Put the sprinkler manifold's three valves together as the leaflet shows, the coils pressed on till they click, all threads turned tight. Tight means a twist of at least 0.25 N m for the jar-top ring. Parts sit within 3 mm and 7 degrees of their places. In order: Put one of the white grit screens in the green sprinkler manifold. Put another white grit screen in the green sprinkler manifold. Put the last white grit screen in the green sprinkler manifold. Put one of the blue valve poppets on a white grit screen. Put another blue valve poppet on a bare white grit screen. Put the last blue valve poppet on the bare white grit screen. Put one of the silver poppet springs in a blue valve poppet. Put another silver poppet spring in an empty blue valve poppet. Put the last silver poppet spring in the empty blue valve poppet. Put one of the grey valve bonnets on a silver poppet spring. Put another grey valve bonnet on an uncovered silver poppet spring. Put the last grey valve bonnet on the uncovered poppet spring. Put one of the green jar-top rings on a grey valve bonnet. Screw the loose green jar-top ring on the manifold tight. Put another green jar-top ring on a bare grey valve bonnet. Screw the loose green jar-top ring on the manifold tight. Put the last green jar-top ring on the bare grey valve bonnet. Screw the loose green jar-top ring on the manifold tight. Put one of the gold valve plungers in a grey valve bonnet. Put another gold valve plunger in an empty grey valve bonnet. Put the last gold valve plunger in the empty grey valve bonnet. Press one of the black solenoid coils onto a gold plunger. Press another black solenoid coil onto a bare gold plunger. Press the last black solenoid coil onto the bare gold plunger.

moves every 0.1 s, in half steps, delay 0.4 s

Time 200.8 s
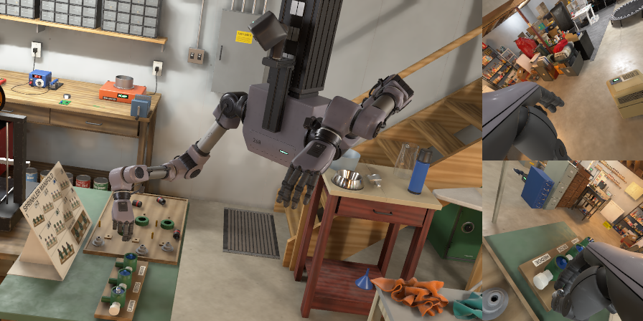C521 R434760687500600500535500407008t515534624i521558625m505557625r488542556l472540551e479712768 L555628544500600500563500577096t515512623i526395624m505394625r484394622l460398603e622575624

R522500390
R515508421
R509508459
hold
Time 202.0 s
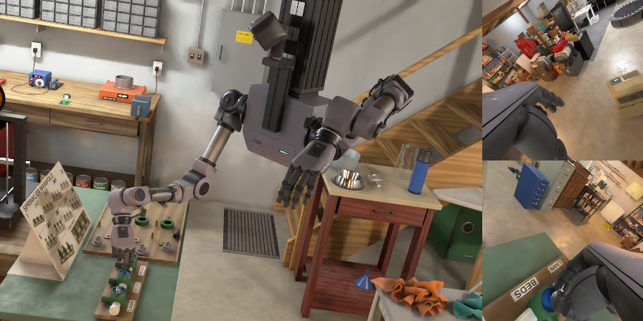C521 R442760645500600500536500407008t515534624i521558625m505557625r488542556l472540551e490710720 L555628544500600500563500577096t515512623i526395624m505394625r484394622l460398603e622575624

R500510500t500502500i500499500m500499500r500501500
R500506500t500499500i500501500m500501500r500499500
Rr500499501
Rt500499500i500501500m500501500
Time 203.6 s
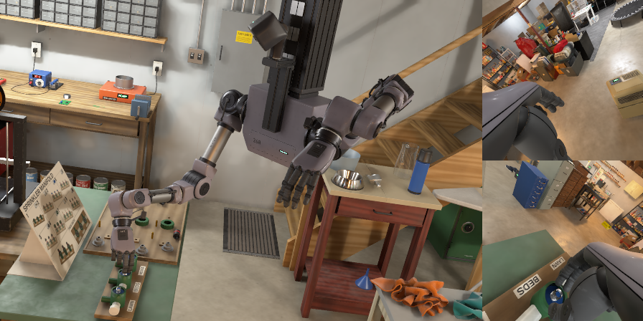C521 R442761647500600500533500405027t515524624i522567625m505566625r489540565l473537558e490711721 L555628544500600500563500577096t515512623i526395624m505394625r484394622l460398603e622575624

R470510619500570500500
R468510621500572500500
R470512619500572500500
R468512621500572500500
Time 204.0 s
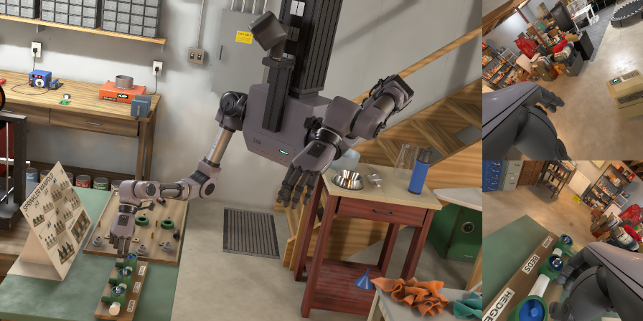C521 R437760666500600500492500400025t515527624i522567625m505567625r489540566l473537559e496718741 L555628544500600500563500577096t515512623i526395624m505394625r484394622l460398603e622575624

R468510621501572502500
R471510617501572502500
R470512619503572501500
R470512619502570499500
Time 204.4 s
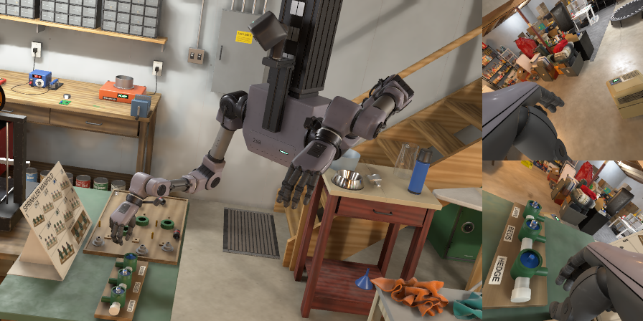C521 R431762691501600500444500417025t515527624i522567625m505567625r489540566l473537559e500719765 L555628544500600500563500577096t515512623i526395624m505394625r484394622l460398603e622575624

R467510619501570502500
R469512618501572502500
R470512619503572501500
R470512622503572501500
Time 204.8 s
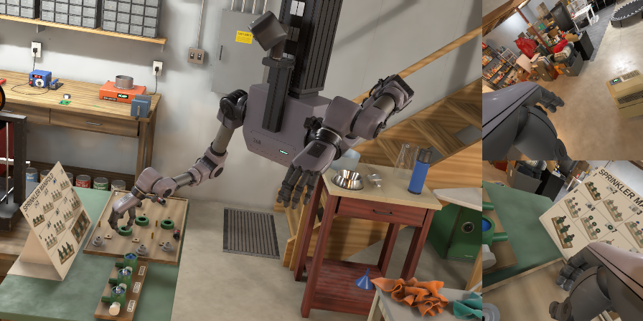C521 R425764715501600500411500455025t515527624i522567625m505567625r489540566l473537559e502714784 L555628544500600500563500577096t515512623i526395624m505394625r484394622l460398603e622575624

R468510621503572501500
R470510622502574499500
R468510621502572499500
R468512623503574501500
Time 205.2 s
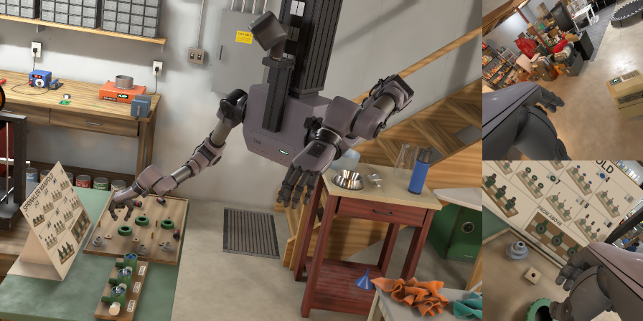C521 R419766739500600499400500503025t515527624i522567625m505567625r489540566l473537559e499707798 L555628544500600500563500577096t515512623i526395624m505394625r484394622l460398603e622575624

R468510623503574501500
R470510622502574499500
R470508622502572499500
R470510622502574499500
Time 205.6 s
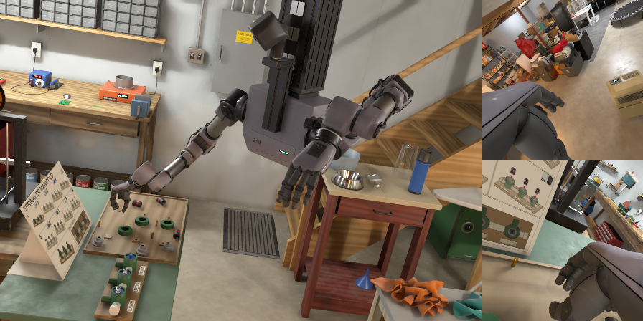C521 R412768763500600499414501551025t515527624i522567625m505567625r489540566l473537559e491697807 L555628544500600500563500577096t515512623i526395624m505394625r484394622l460398603e622575624

R468508621502572499500
R468508621502572499500
R469508618502570499500
R474510610502564499500
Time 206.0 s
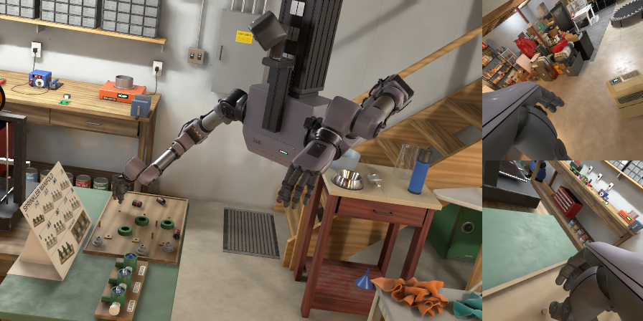C521 R406770788500600499450501587025t515527624i522567625m505567625r489540566l473537559e481688811 L555628544500600500563500577096t515512623i526395624m505394625r484394622l460398603e622575624

R479512585502546499500
R487514561502528499500
R495510529
R499504510503502501500
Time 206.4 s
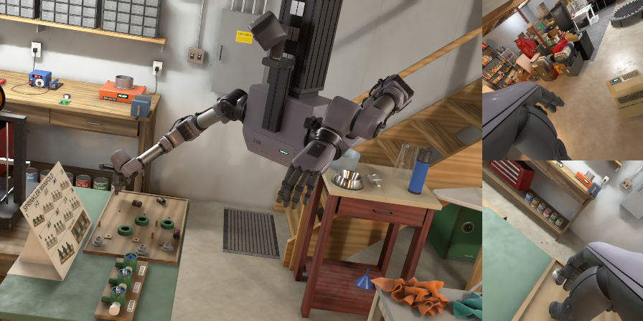C521 R400772812500600499498501600025t515527624i522567625m505567625r489540566l473537559e472685808 L555628544500600500563500577096t515512623i526395624m505394625r484394622l460398603e622575624

R500502500
hold
hold
R501508502
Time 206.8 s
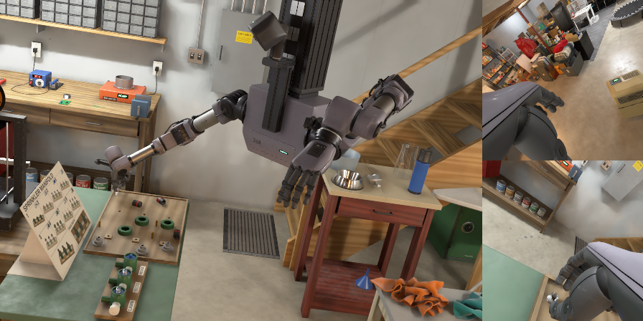C521 R397774823500600499516501599025t515527624i522567625m505567625r489540566l473537559e468688800 L555628544500600500563500577096t515512623i526395624m505394625r484394622l460398603e622575624

R501518502
R501522502
R500520500i500498500m500498500
R500516500t500504500i500495500m500495500
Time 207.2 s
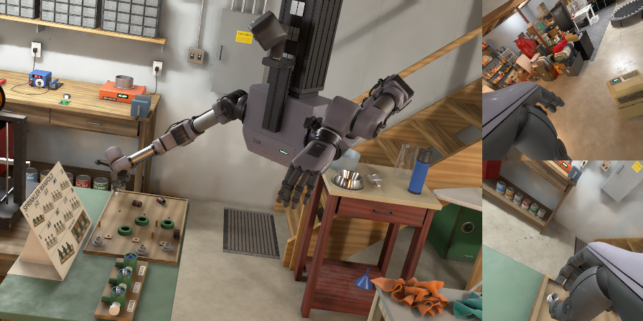C521 R397774823500600500516500599025t515527624i522567625m505567625r489540566l473537559e468689800 L555628544500600500563500577096t515512623i526395624m505394625r484394622l460398603e622575624

R502510499t500507500m500495500
Rt500509500i499495500m500495500
Rt500503500i499495500m500495500
Rt500503500i500495500m500495500
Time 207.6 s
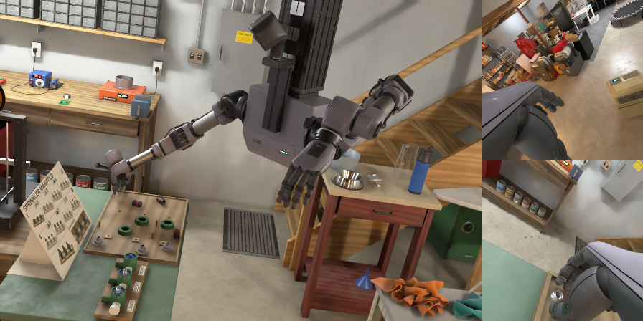C521 R397778823500600500516500599024t515527624i522566625m505566625r489540566l473537559e468692795 L555628544500600500563500577096t515512623i526395624m505394625r484394622l460398603e622575624

Rt500501499i500499499m500499499
Rt501507498i500499499m500499499r500500498l500500498
Rt501509497i500498498m500499498r500500497
Ri500496499m500497499l500500497
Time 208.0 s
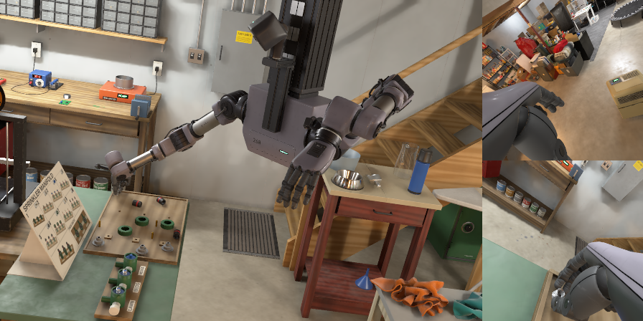C521 R398779823500600500516500599011t515534624i522560626m505559626r489540566l473537559e468693794 L555628544500600500563500577096t515512623i526395624m505394625r484394622l460398603e622575624

Rr500500497
R501498497500498500500t500505499r500500497l500500498
R502484482500490500500l500500498
R510470460500478500500r500500497l500500498
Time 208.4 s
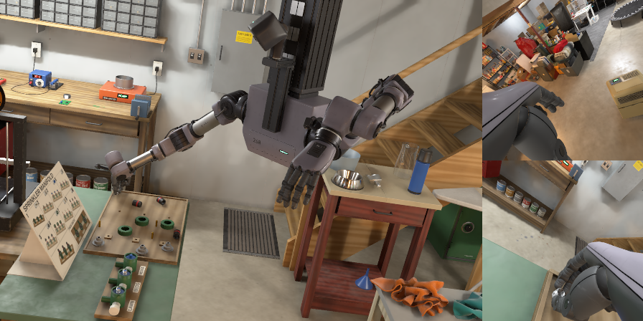C521 R398779823500600500516500599009t515536623i522560625m505559625r489540564l473537558e468693794 L555628544500600500563500577096t515512623i526395624m505394625r484394622l460398603e622575624

R522470424500458500500t501507498i500496499l500500498
R535482392499442498500m500497499r500501497l500501498
R542488373499434498500
R538486375499434498500
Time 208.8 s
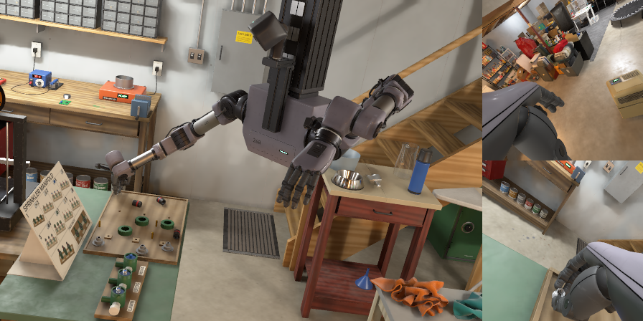C521 R398777820500600500511500599009t515535624i522559625m505559625r489540561l473537555e469692797 L555628544500600500563500577096t515512623i526395624m505394625r484394622l460398603e622575624

R537486373497432499500r500501499l500501498
R536486372497432499500
R539486372497432499500
R538486371500430500500r500501499l500501499
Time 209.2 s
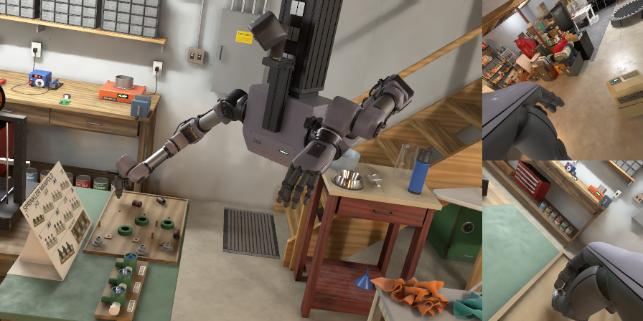C521 R405773799500600501472499596009t515535624i522560625m505559625r488541557l473538553e477688809 L555628544500600500563500577096t515512623i526395624m505394625r484394622l460398603e622575624

R538486371500430500500
R537486369498432501500
R534486373498432501500
R537486376497432499500
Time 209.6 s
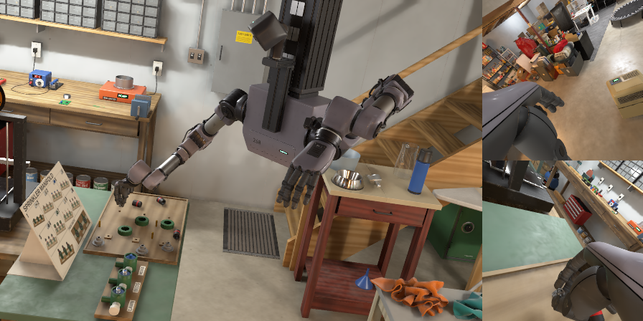C521 R412770773500600500431500572009t515535624i522560625m505559625r488542557l472539551e486694809 L555628544500600500563500577096t515512623i526395624m505394625r484394622l460398603e622575624

R537486373497432499500
R537486373498432501500
R538486371498432501500
R537484373497432499500
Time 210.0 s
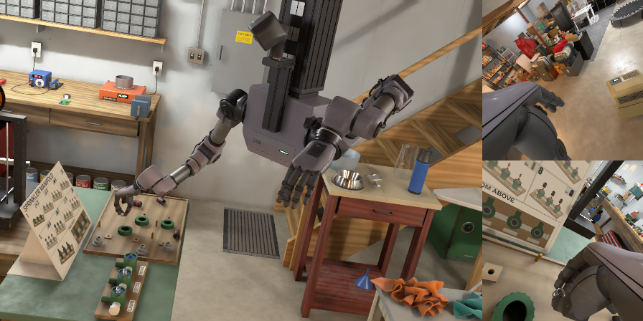C521 R420767747500600501405500531009t515535624i522560625m505559625r488543556l472540550e498705800 L555628544500600500563500577096t515512623i526395624m505394625r484394622l460398603e622575624

R536484372499432498500
R537484373499432498500
R538484371497432499500
R537486376498432501500
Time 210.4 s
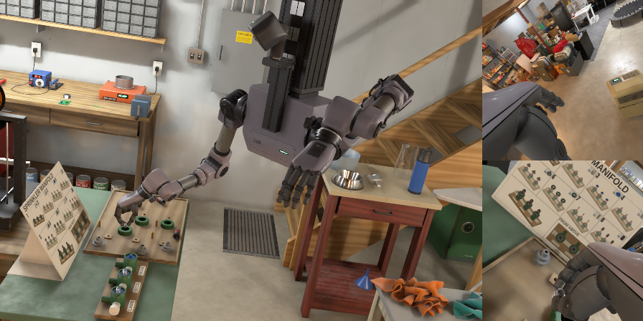C521 R428764721500600501401500483009t515535624i522560625m505559625r488543556l472540550e508714787 L555628544500600500563500577096t515512623i526395624m505394625r484394622l460398603e622575624

R537486376499432498500
R533488386499438498500
R527496406499454498500
R521506434499474498500
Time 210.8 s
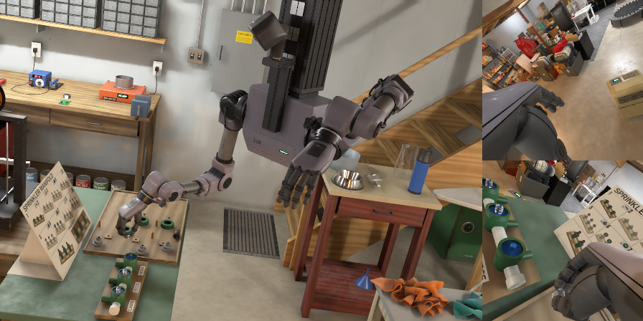C521 R435761695500600500421500439009t515535624i522560625m505559625r488543556l472540550e513720768 L555628544500600500563500577096t515512623i526395624m505394625r484394622l460398603e622575624

R512506466499488498500
hold
hold
hold
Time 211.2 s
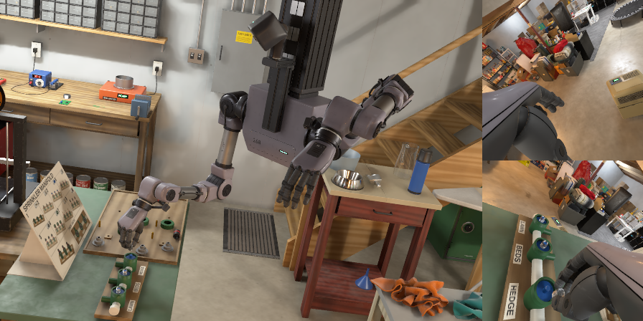C521 R441759675500600500447500415009t515535624i522560625m505559625r488543556l472540550e513721749 L555628544500600500563500577096t515512623i526395624m505394625r484394622l460398603e622575624

R498504501
R499508503
R499514503
R501518502
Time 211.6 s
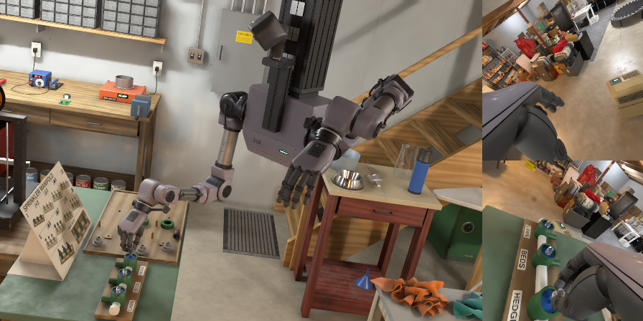C521 R442759671500600500452500412009t515535624i522560625m505559625r488543556l472540550e513721745 L555628544500600500563500577096t515512623i526395624m505394625r484394622l460398603e622575624

R500518500
R500516500t500505499
R500512500t500502500i500499500m500499500
Rt500499500i500501500m500501500
